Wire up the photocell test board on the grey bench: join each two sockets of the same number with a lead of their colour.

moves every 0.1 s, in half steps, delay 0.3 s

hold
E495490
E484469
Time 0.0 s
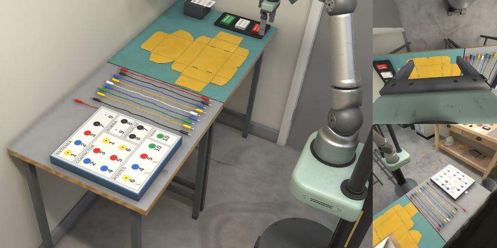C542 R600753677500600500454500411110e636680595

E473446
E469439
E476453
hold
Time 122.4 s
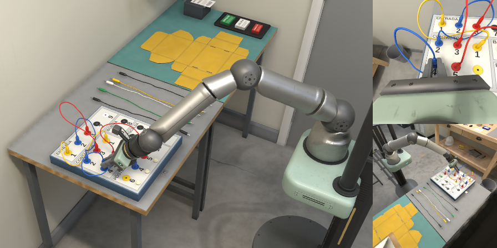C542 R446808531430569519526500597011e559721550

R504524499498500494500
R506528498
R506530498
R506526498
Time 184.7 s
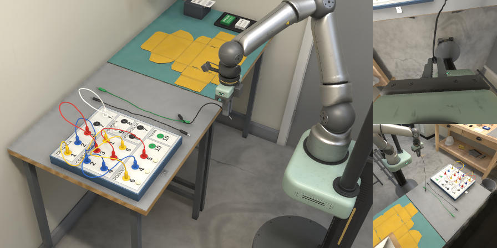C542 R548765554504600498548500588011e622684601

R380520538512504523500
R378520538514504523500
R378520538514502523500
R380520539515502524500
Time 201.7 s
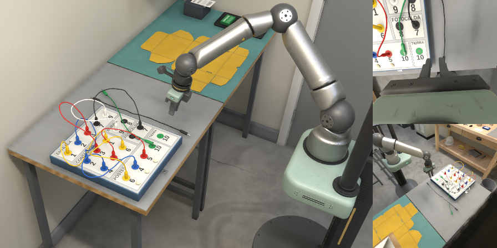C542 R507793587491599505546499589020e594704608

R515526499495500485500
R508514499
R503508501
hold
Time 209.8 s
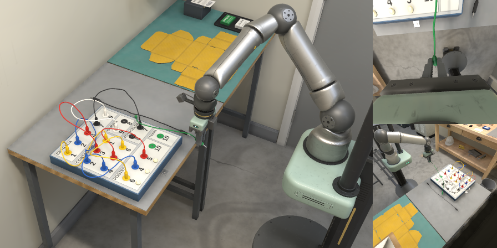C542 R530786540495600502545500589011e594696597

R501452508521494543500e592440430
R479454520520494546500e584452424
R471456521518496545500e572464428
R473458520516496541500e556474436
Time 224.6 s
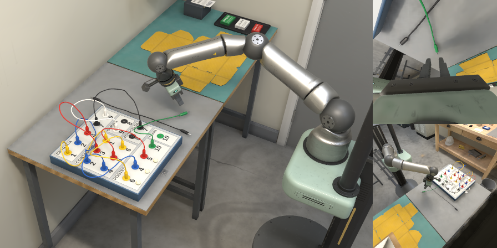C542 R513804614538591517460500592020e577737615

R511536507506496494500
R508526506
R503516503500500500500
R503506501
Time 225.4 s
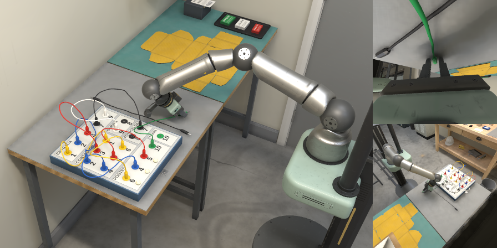C542 R518822618555577534448500585020e569742606

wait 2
R499486496498502501500
R497470492498504505500
R492444484494510513500
R488424470489518518500
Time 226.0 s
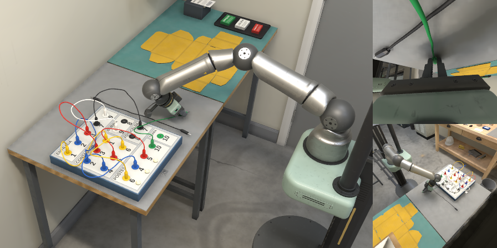C542 R518822618555577534448500585011e569742606

R481410452486532528500
R476408438485544537500
R469412430488550544500
R461420425491554552500
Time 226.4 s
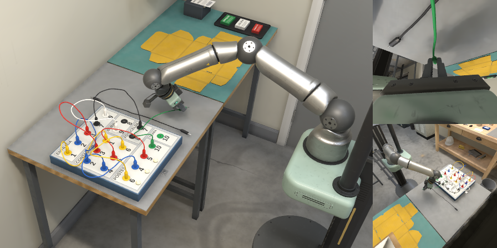C542 R516810614550583526455499589011e572734608

R448438417495556559500
R440458413499554564500
R436472414506552566500e539434478
R439482422512548564500
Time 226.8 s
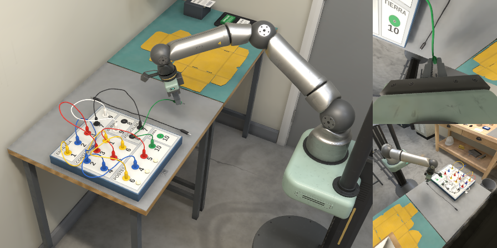C542 R509791599525597504490498599011e583719610

R451502439516538558500
R471522459518526553500
R490540478519512548500
R503550490519504542500e499468448
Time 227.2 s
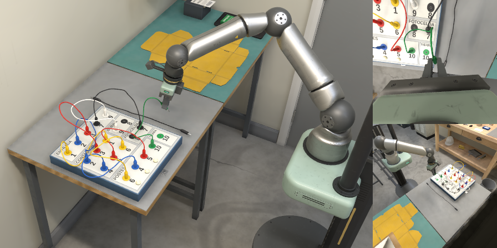C542 R496784581479598508531499595011e591704604

R509550495516502535500
R509548497515502531500
R507544495512500528500
R505538496510500522500
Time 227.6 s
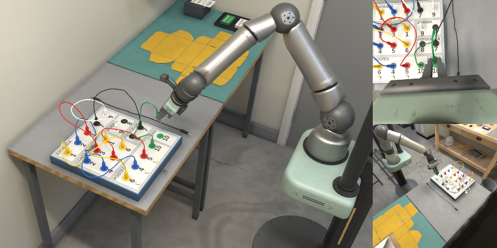C542 R493792575448582525543499590011e592693591

R501532497505500515500
R499530498503500508500
R501526502
R500522500
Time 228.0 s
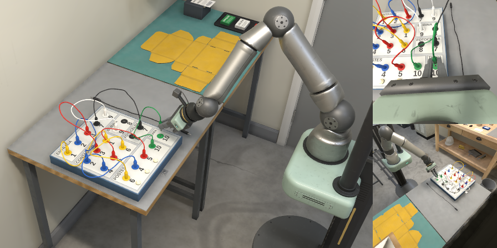C542 R495801575433567532543499590011e587697590

R500516500
R500510500
hold
R500506500
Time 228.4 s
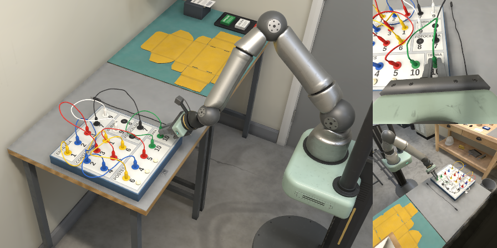C542 R495807574431565533543500590011e583702592

hold
hold
R502516499499500496500
R504526499
R506530498497500497500
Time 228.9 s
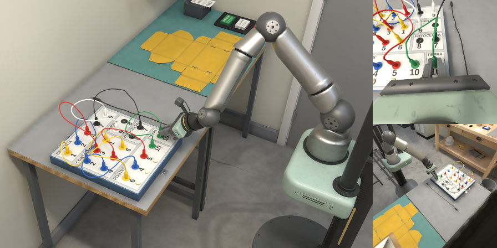C542 R495808574431564533543500590011e582702592

R506532498496500495500
R504532499
R504524499
hold
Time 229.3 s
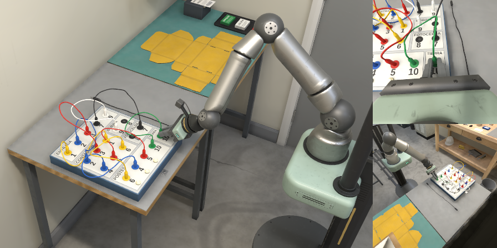C542 R495810574430563533543500590011e581704593

hold
R502512499498500494500
R500500500499500496500
R500498500
hold
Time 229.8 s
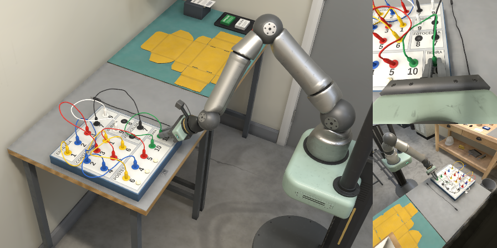C542 R495811574430563533543500590011e581705593

hold
R500498500500500500510
R500498500500500500509
hold
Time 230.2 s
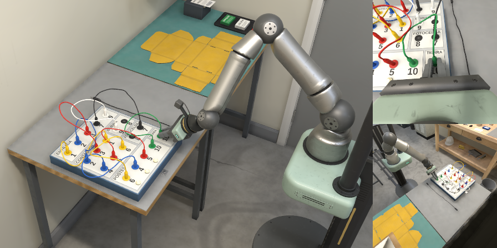C542 R495811574431565533543500590011e581704592

hold
R505498496
R513490494
R524476490
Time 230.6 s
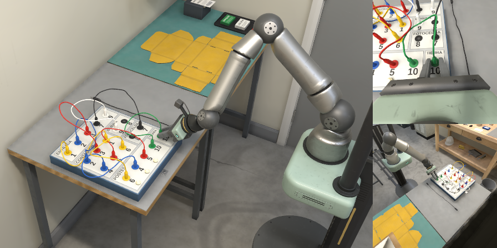C542 R495810574431565533543500590020e581704592

R536458483
R549440477499500496500
R555422475497500492500
R551424482495500485500
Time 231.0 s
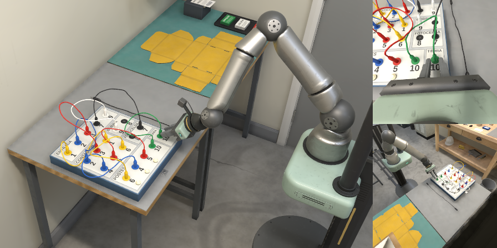C542 R497808573431565533543500590020e583701591

R540442494490500478500
R525468510486502473500
R510494524484502465500e522494514
R501512534482500460500e497522552
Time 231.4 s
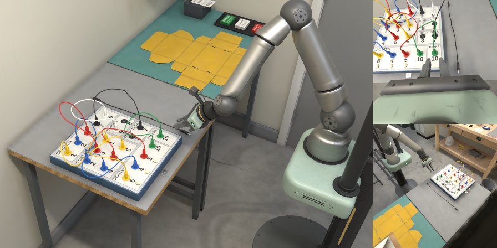C542 R510791568437571531543499590020e598685583

R501520540478500455500e481544581
R504522543474500450500e470566597
R504524547471500442500e456586600
R505524551470500438500
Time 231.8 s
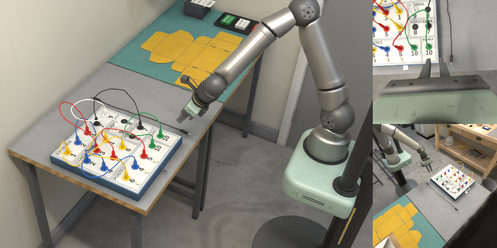C542 R512790574458588521544499590020e605683585

R506522549470500438500
R510524541472500444500
R512532530478500455500
R514534516486500471500
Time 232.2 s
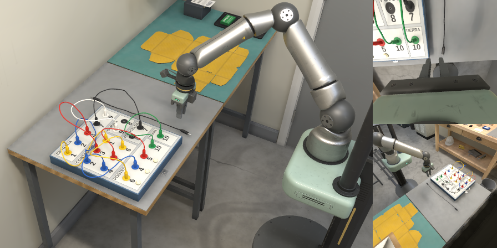C542 R513795585500600500544500590020e596700605

R512528504495500485500
R509518501500500494500
R502510499499500498500
hold
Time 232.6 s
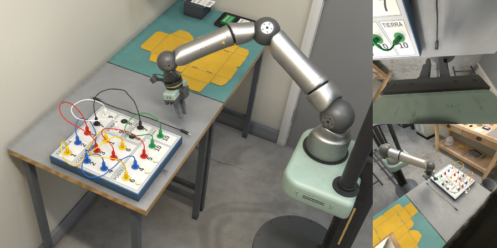C542 R515801590529595485544501590020e584718611

R500500500
hold
hold
R501510502497502492500
R501520504492506484500
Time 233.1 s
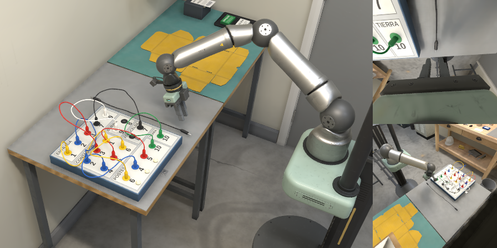C542 R516803590531594485544500590020e583720611

R501536504484510472500
R502546506479512465500
R501550504479512463500
R503546503483512468500
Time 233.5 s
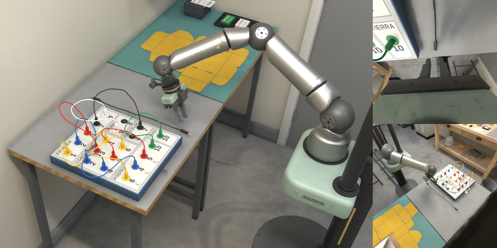C542 R516806590538590479547500588020e581724611

R506542498489508481500
R509538495495504491500
R509526495
R506516498
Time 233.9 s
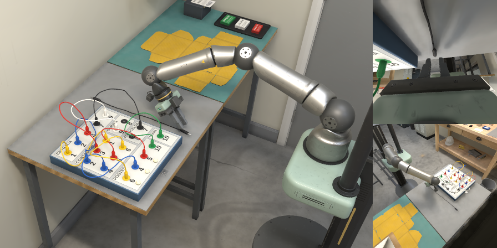C542 R517817591556574463555500583020e571744609

R502506499500500500500
R500504500500500500480
hold
hold
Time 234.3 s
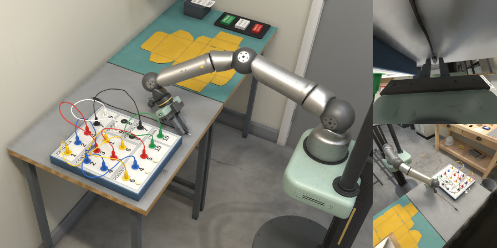C542 R518822590558572461556500583020e570749610

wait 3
R505488502
R513474506
R523454511501500502500
R536442517501500504500
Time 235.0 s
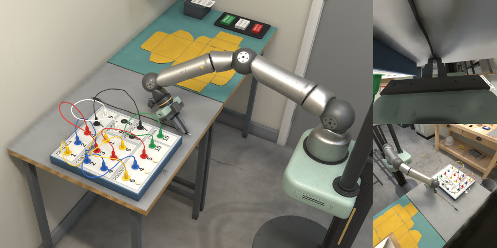C542 R518822590558572461556500583011e570749610

R552436528505502509500
R568436538508502512500
R578438541512502515500
R583440543513504519500
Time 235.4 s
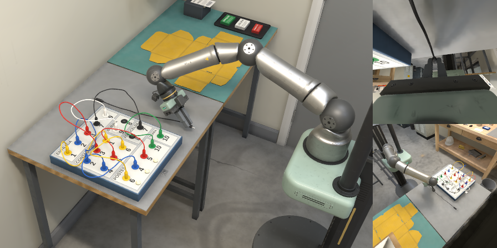C542 R523813593556573462556500583011e576740614

R585440544513504519500e616404517
R586438546513504519500e618410504
R583440545513504519500e616412487
R585438544515504518500e615416473
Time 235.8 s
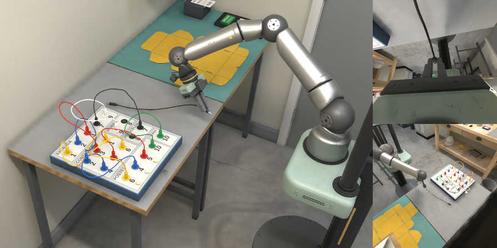C542 R540799601546583467558500582011e597718622

R585438544515502518500
R583440545513502519500
R581440544512504517500
R580442542514504516500e595444427
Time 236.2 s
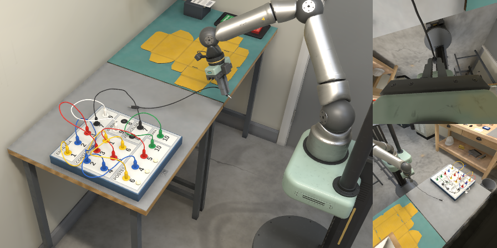C542 R559786611532592476560500580011e623698619

R575446540513502514500e600468446
R568450536511502513500e601494473
R541462526509504514500e574500483
R507476508510504511500e533494480
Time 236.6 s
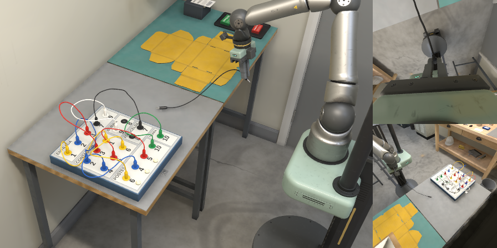C542 R577773621518597486562500579011e647683605

R457492485510504509500e485492488
R419506467507506508500
R399516459505506509500
R392518457507506508500
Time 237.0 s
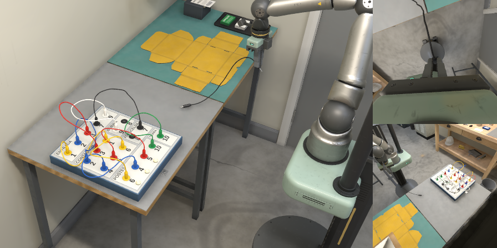C542 R586764626508599494563500577011e662681599

R391516455507506508500
R391516453507506508500
R393518455507504508500
R391518453508504510500
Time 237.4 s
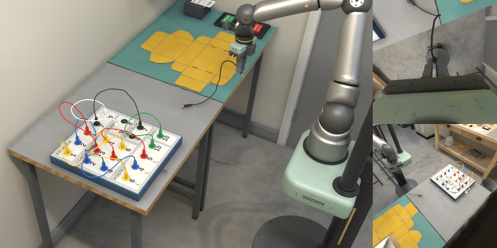C542 R566767618503600498567499575011e648680600

R391516455508506510500
R393516455507506508500
R393518455507506508500
R393518455507506508500
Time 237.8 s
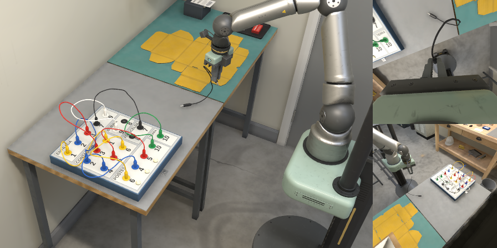C542 R541771607497600504569499572011e629683603

R393516455507504508500
R391516455509504507500
R392516457509506507500e407548477
R392518457507506508500
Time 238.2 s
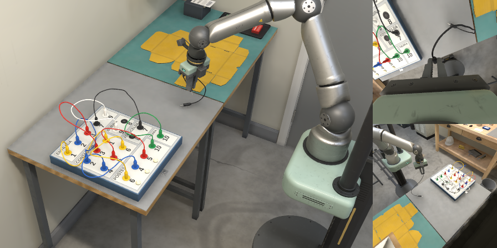C542 R518774597492599509573500569011e609690602

R392518457507506508500
R394518456509504507500
R399518459511504509500
R408522462512504511500
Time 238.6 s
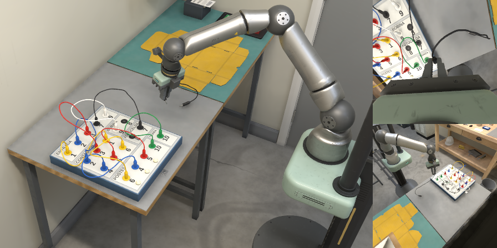C542 R494778587487598515575500566011e588701597

R434534470519504517500
R462546482528504524500
R488558489536502530500
R504566492541500532500
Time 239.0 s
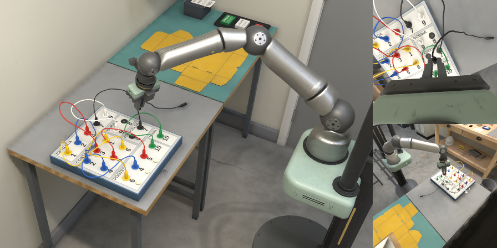C542 R472782577482596523578499563011e570714584

R508564493537500527500
R508554493527500522500
R506544498515500514500
R503534501
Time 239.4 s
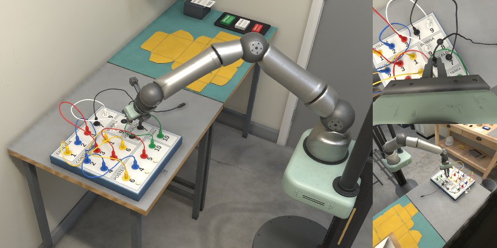C542 R467795574464581546579500562011e567712574

R500526500
R500522500
R500514500502500499500
R500510500
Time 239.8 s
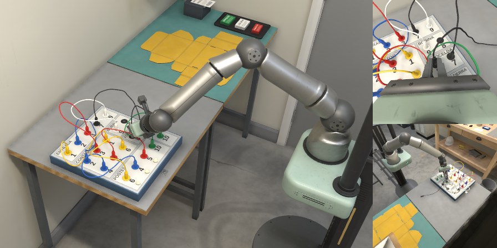C542 R468805573456570556579500562011e565714568

hold
hold
hold
hold
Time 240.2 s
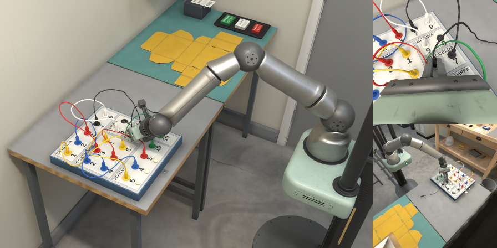C542 R468808573456569557579499562011e563716567

R504512499497500499500
R504522499497500497500
R506528498
R505528496
R505524496
hold
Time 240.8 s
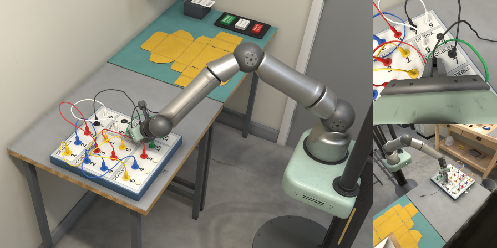C542 R468810573455569557579500562011e563717568

hold
R502510499497500497500
R500500500499500498500
R500498500
hold
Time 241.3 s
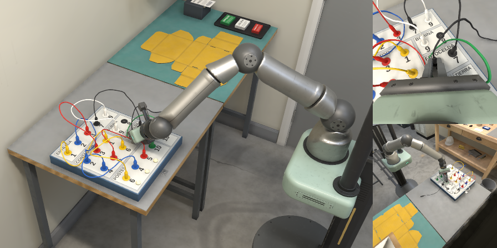C542 R468811573455569557579500562011e562718567

hold
hold
R500498500500500500510
R500498500501500502509
